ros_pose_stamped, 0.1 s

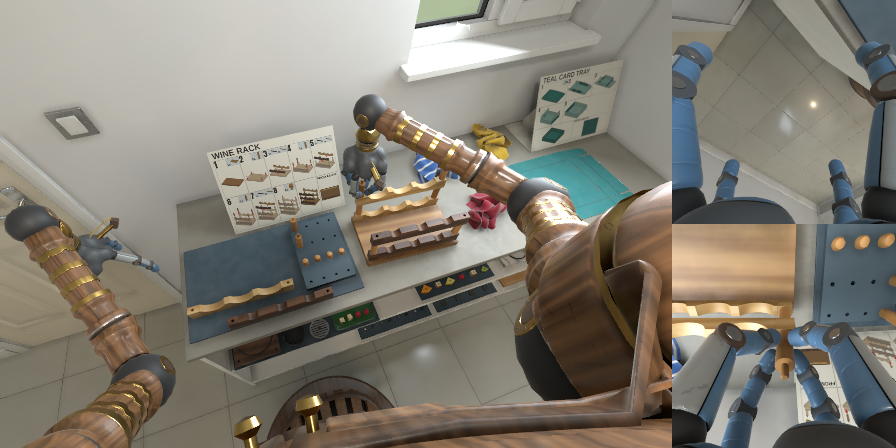R 680 -292 199, 0 0 -100, 74 68 0, 19, tips 0 -19 178, 20 0 178, 0 20 178, -19 0 177. L 638 480 124, 0 0 -100, 0 -100 0, 195, tips 0 110 179, 110 0 179, 0 -110 179, -110 0 179. Base. Head -18 56. Camera 105 -22 942, 53 -17 -83, -30 -95 0
right_pose: {position: {x: 0.6805, y: -0.2917, z: 0.1992}, orientation: {x: 0.403, y: 0.915, z: -0.001, w: 0.002}}
right_gripper: {position: 0.0193}
right_thumb: {thumb_x: 0.0000, thumb_y: -0.0187, thumb_z: 0.1784}
right_index: {index_x: 0.0201, index_y: -0.0001, index_z: 0.1777}
right_middle: {middle_x: 0.0002, middle_y: 0.0203, middle_z: 0.1783}
right_ring: {ring_x: -0.0189, ring_y: -0.0002, ring_z: 0.1774}
left_pose: {position: {x: 0.6381, y: 0.4795, z: 0.1245}, orientation: {x: -1.000, y: 0.000, z: 0.001, w: 0.000}}
left_gripper: {position: 0.1954}
left_thumb: {thumb_x: 0.0000, thumb_y: 0.1098, thumb_z: 0.1788}
left_index: {index_x: 0.1097, index_y: 0.0000, index_z: 0.1789}
left_middle: {middle_x: 0.0000, middle_y: -0.1097, middle_z: 0.1788}
left_ring: {ring_x: -0.1098, ring_y: 0.0000, ring_z: 0.1788}
base: {forward: 0.0000, left: 0.0000, turn_left: 0.000}
head: {pan: -0.307, tilt: 0.979}

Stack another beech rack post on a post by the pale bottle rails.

right_pose: {position: {x: 0.6803, y: -0.2914, z: 0.1992}, orientation: {x: 0.403, y: 0.915, z: -0.001, w: 0.002}}
right_gripper: {position: 0.0277}
right_thumb: {thumb_x: 0.0000, thumb_y: -0.0247, thumb_z: 0.1784}
right_index: {index_x: 0.0251, index_y: -0.0002, index_z: 0.1777}
right_middle: {middle_x: 0.0002, middle_y: 0.0253, middle_z: 0.1784}
right_ring: {ring_x: -0.0249, ring_y: -0.0002, ring_z: 0.1774}
base: {forward: -0.0001, left: 0.0000, turn_left: 0.000}
